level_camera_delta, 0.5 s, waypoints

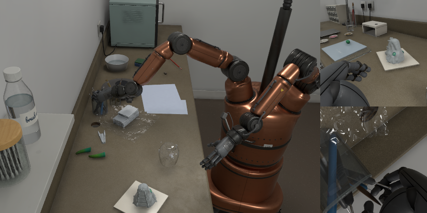R -283 836 1341, -65 19 74, -70 24 -67, 5, tips 14 27 90, 15 52 92, 6 37 62, -8 34 55. L 213 841 923, -66 71 24, 33 -1 94, 81, tips 12 19 99, 18 -97 100, 3 -98 101, -11 -98 98. Camera 957, 2 56 83, 100 -4 0

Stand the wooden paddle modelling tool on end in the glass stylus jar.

R539444502499500501524t498484501i498516499m500500500r500500500 L500500500500500500499t500501501i500500500m500499499r500500500
